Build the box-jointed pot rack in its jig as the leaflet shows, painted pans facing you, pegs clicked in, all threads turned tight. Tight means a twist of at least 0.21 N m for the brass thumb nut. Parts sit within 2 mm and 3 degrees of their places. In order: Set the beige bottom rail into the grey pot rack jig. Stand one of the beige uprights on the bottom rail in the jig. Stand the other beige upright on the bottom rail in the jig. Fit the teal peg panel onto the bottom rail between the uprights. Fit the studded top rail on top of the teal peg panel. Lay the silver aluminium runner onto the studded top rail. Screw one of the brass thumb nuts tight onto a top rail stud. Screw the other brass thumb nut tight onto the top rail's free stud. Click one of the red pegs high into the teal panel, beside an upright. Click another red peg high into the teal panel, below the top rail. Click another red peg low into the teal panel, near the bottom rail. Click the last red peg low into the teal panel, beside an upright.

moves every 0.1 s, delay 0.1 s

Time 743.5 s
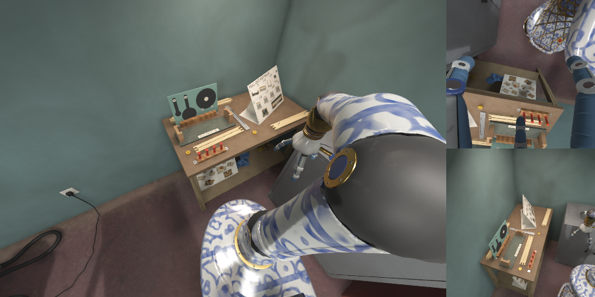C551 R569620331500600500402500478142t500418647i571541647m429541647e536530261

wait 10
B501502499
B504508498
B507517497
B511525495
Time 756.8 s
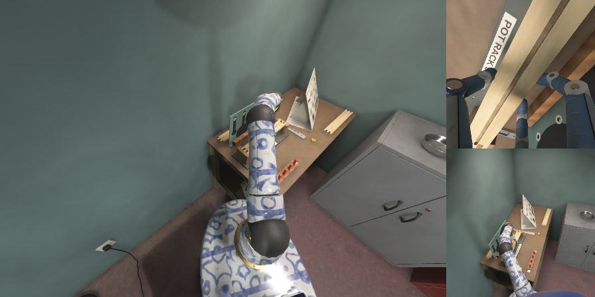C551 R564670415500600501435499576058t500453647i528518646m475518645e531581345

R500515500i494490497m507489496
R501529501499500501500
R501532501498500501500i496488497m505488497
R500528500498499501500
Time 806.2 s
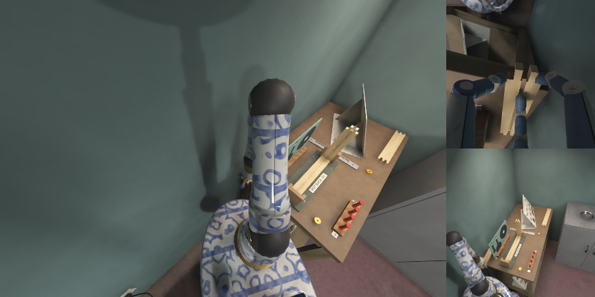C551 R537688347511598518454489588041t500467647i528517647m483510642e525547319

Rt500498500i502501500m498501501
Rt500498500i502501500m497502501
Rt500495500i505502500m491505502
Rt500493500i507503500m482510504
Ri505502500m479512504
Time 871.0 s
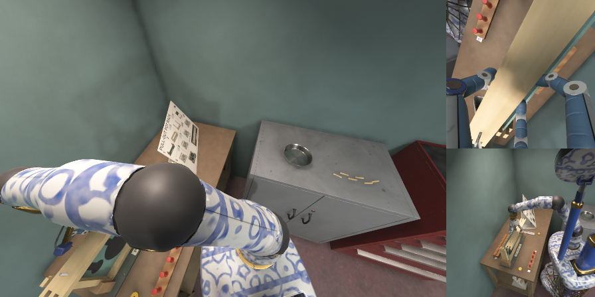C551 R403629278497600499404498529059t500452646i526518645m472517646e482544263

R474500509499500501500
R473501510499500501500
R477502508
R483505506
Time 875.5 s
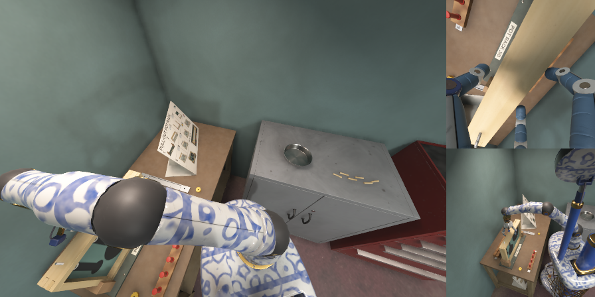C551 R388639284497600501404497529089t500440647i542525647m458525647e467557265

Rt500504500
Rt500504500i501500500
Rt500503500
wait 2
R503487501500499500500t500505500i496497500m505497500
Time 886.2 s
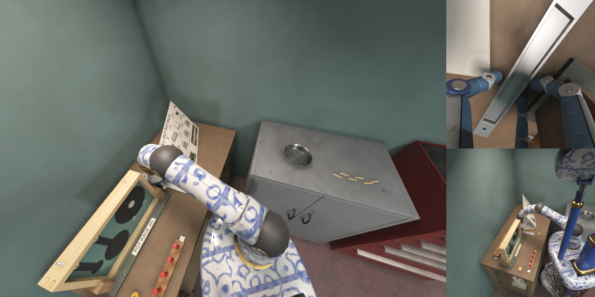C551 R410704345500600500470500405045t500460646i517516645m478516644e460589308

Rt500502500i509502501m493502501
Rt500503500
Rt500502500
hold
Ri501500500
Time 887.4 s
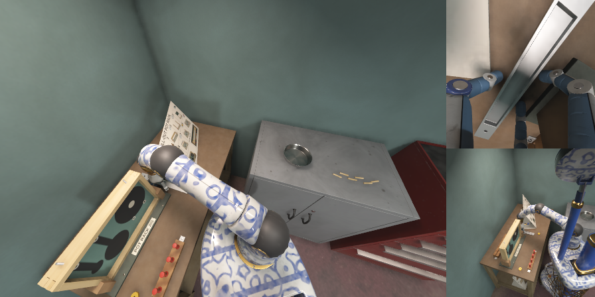C551 R410705346500600500468500405061t500462646i533519646m467519646e460590309

Rt500515496i482489494m518489494
hold
R500498500t500515496i491492497m510492497
R500491500t500516496i494491498m506492498
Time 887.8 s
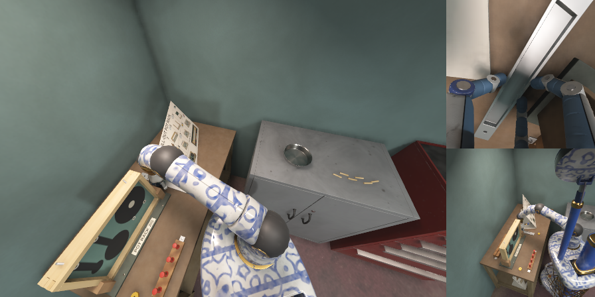C551 R410706346500600500468500405037t500468645i519514643m481514643e460590309

R500483500t500515496i492492497m508492497
R501477500
R501476500t500516495i491491496m508491496
R500483500
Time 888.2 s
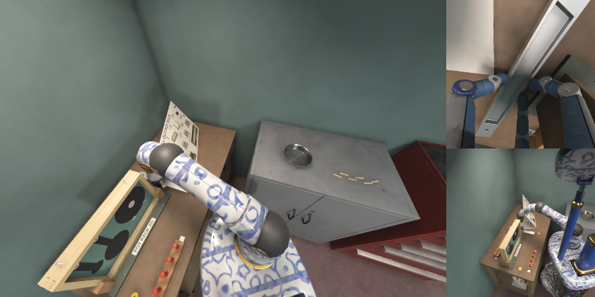C551 R410700346499600501468500405032t500469646i516514643m485514643e461585308

hold
Rt500513496i496491497m504492497
Rt500511497i498493498m502493498
R501496500500501500500t500509497i501494499m499495499
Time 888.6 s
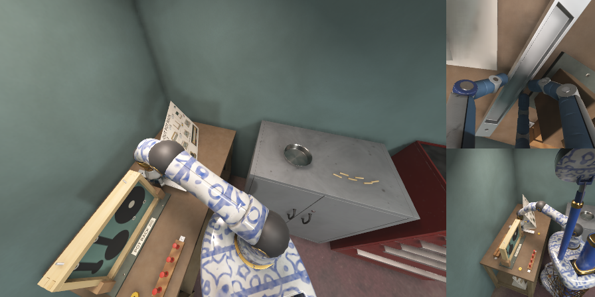C551 R410696346499600500468500405031t500470646i514514644m486514644e462583307

R505483498499506501500t500508498i503495500m497495500
R509467495498512502500t500507498i504496500m496496500e509473492
R511454492498517502500t500506498i504496500m496497500
R513449491498519502500t500507498i501496500m499497500
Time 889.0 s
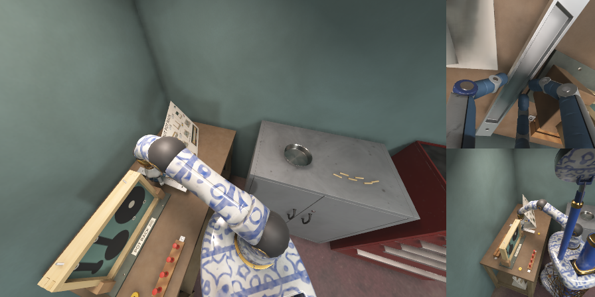C551 R411688345498600499459498409031t500470646i516513644m484513644e465576305

R513449490497520502500t500498502i507503503m494503503
R513449489497520502500m494503503
R511448486497519501500
R510448484497519501500
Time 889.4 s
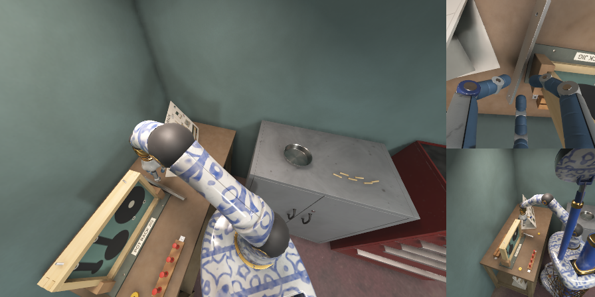C551 R417666341493600497434493425035t500474646i522513646m479513646e474558298

R509449483498519502500e523472475
R508449481498518502500e523474474
R506449478498518501500
R505451476499519501500
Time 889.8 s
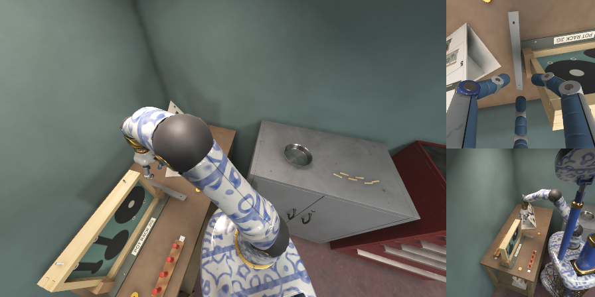C551 R420645334489599497418489444038t500473647i524514647m477514647e485545288

R501456470499520502500
R497461463498521502500
R491471457498521501500
R486483453499521501500
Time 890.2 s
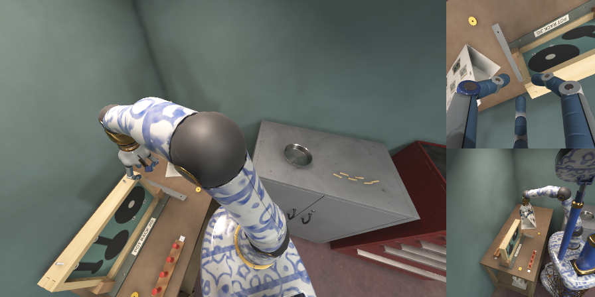C551 R421625322484599499405485471039t500473647i524514647m477514647e496537278

R481496451499521502500
R478504451498519502500
R477509451498518502500
R477511453499517502500e487505481
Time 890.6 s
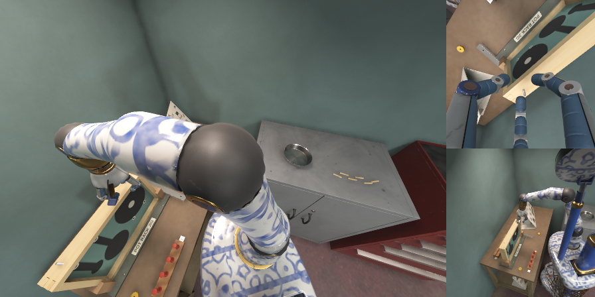C551 R414619301482598503402482503039t500473647i524514647m477514647e498535270

R481510459499514501500e487506481
R485508468499511501500
R492505483499507501500
R497501494
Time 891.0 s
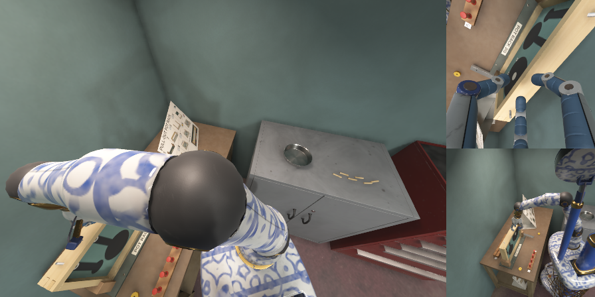C551 R404624281481598506406480528039t500473647i524514647m477514647e493538263

hold
hold
R511509511502497498500t500498500i502501500m498501500
R522519521503495496500t500492500i507504500m493504500
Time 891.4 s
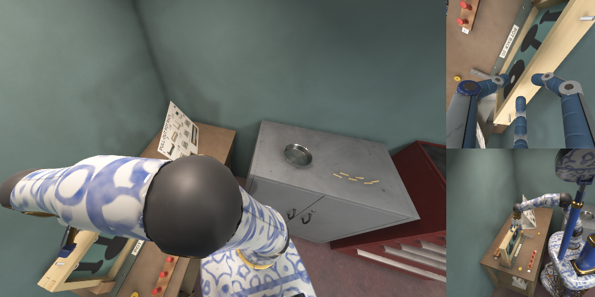C551 R403624279481598506407480530039t500473647i524514647m477514647e492538262

R528525527504494495500t500487500i511506500m488506500
R530529530505494494500
R529532532506493493500
R526534533506493493500i503502500
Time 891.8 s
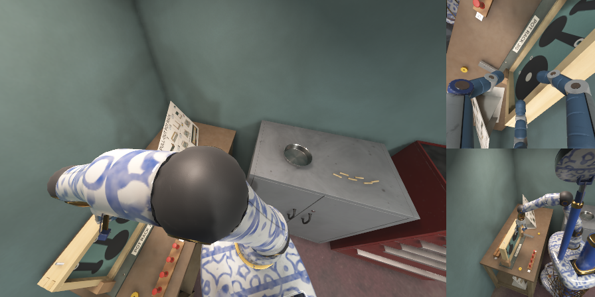C551 R415635290487599511403485521061t500461647i533519647m467519647e494537265

R522536533505493493500
R518538533505493493500
R514539534505493493500
R511541533505493493500
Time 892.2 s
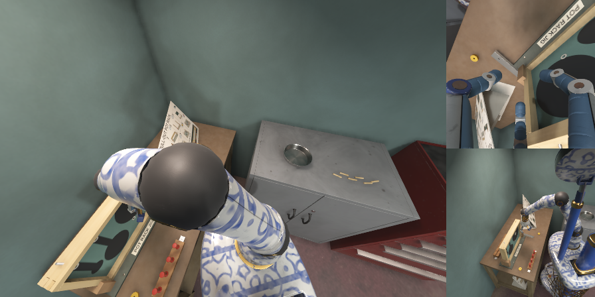C551 R425651305496598518401495509066t500459647i535520647m464520647e487541268

R508543531505493493500
R505545529505492494500e466528507
R501546527505492494500
R499546524505492493500
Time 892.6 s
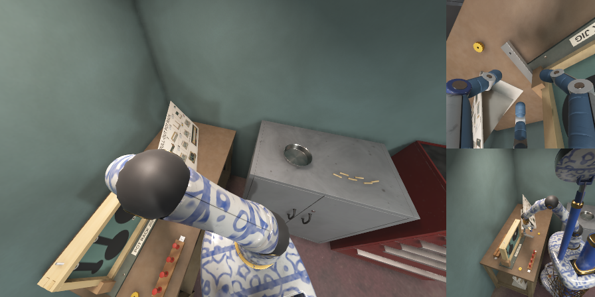C551 R429668318504597523400504499066t500459647i536521647m464520647e473551273

R498541520505493494500
R498532515504494496500
R499517508502496498500
R499505503
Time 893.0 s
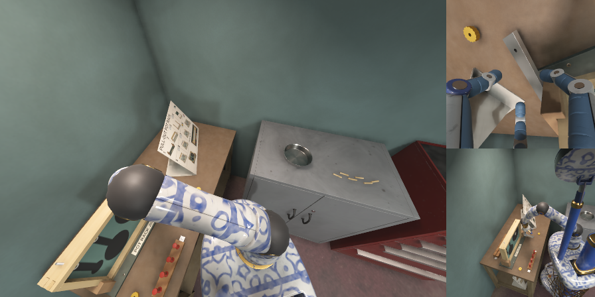C551 R429689329511594531402516487066t500459647i536521647m464520647e461565276

hold
hold
hold
hold
R501509500501501500500
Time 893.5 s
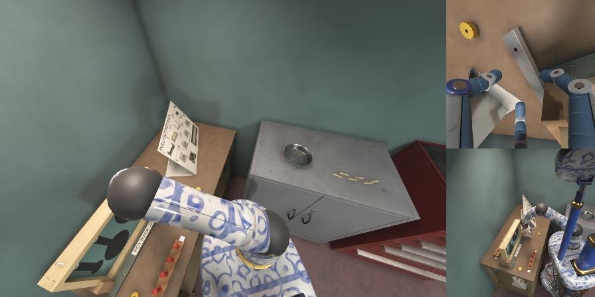C551 R429690330511594532402516486066t500459647i536521647m464520647e460567276

R501518501
R500519501500501500500
R501517501
R501515501
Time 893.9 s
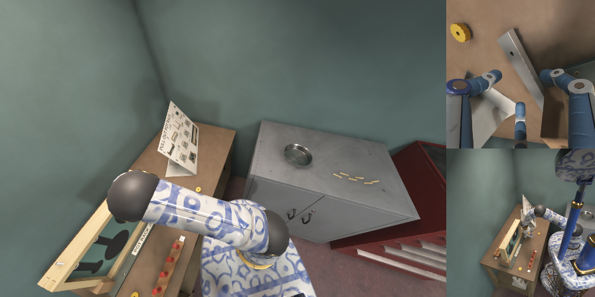C551 R429696330511594532402516487066t500459647i536521647m464520647e457571277

R501512501
R501507504
R502502506
R503500506
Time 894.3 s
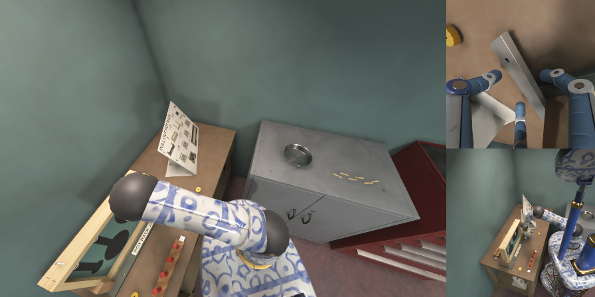C551 R430702331511594532402516487066t500459647i536520647m464520647e455575278

R503499506
R502497505
R502495505
R502494505
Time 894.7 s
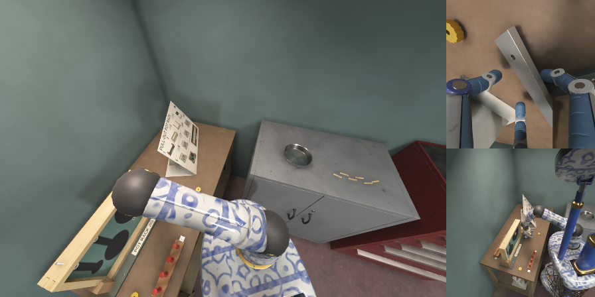C551 R431701333511594532402516487066t500459647i536521647m464520647e456575280

R502494505i498499499
R503495506
R503495507
R503495507
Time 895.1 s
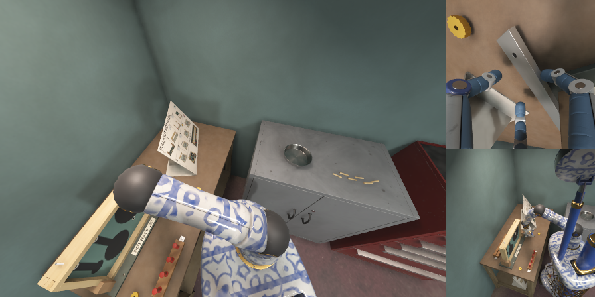C551 R432699336511594532402516487066t500459647i536521647m464520647e457573282

R503497507
R503498509i500500501
R503498510
R504498511
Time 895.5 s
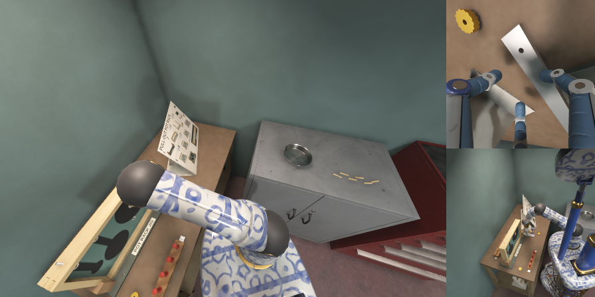C551 R433697339511594532402516487065t500459647i535520646m464520647e458572284

R505498512
R505498512
R504498511
R503498507
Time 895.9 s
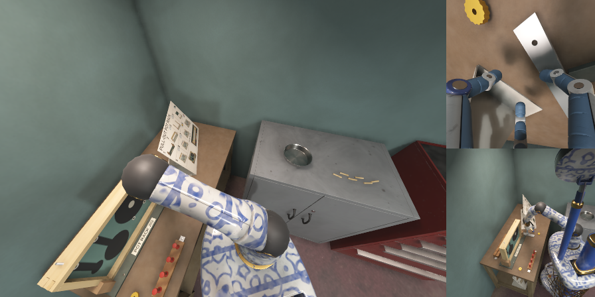C551 R435696344511594532402516487065t500459647i535520647m464520647e459572288

hold
hold
hold
R504490497499502501500t500506500i495497500m505498500
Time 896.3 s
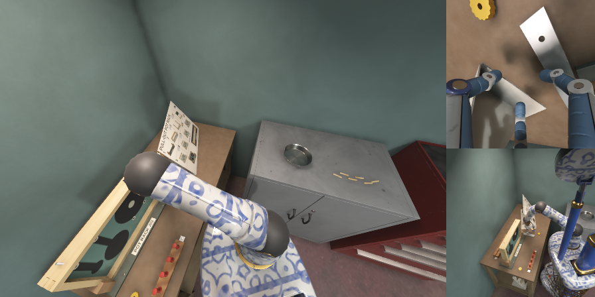C551 R435696346511594532402516487065t500459647i535520647m464520647e460571289

R510481494499506503500
R524487488498513506500t500506500i495497500m505498500
R536498485495520509500t500504500i496498500m504497500
R541502497494523510500t500505499i494497498m505497499
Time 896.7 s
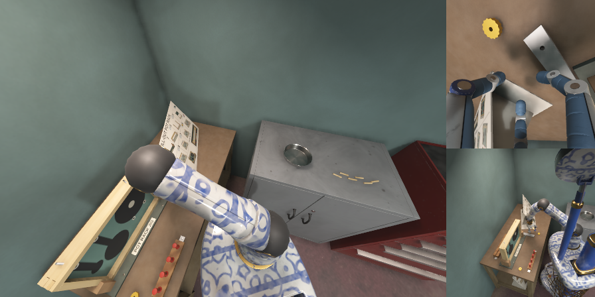C551 R443691342509596528400509501054t500466647i530517647m469518647e464565288

R541502514493522510500t500501500i498499500m502499500
R537501527493520509500
R534499535493518508500
R532498538494516508500i501500500
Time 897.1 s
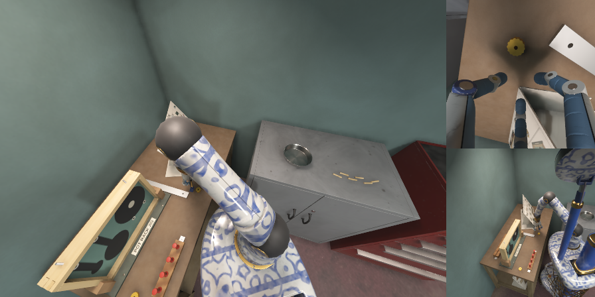C551 R458692347503598518405497530048t500468647i527516647m472516647e476558302

R531498539494516508500
R531498539494516507500
R531498540494516507500
R531498540494516508500e536509528
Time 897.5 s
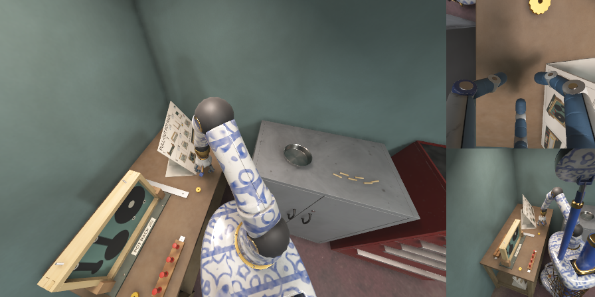C551 R472691364495599509416491553049t500468647i528516647m472517647e494559321

R530499538495515507500e533511524
R525499532496513506500e528510519
R519499524497510505500
R511500513499506503500
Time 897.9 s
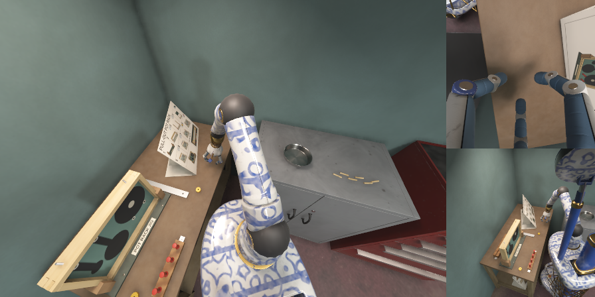C551 R485691381485599503433488573049t500468647i528516647m472517647e509563331

R504500504
R500500501500500500500
R499500500
hold
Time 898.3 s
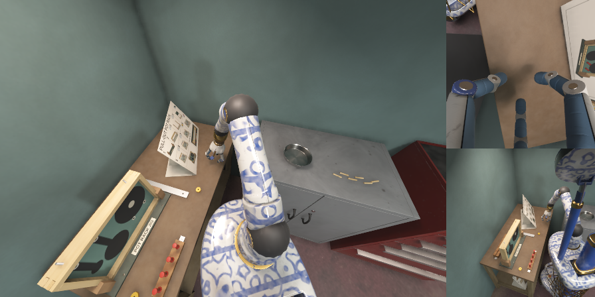C551 R487691384484599502436487576049t500468647i528516647m472517647e512565334

hold
hold
B496501504
B486504517
B472507533
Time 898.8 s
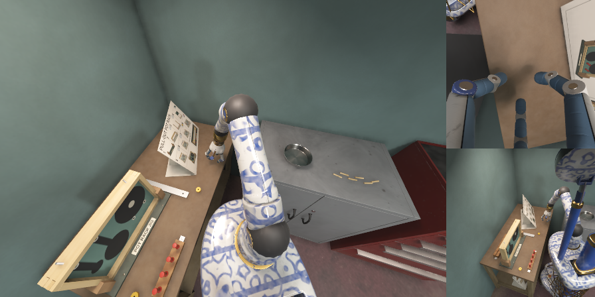C551 R487691384484599502436488575049t500468647i528516647m472517647e511565333

B460509547
B453510556
B451510559
B454510555
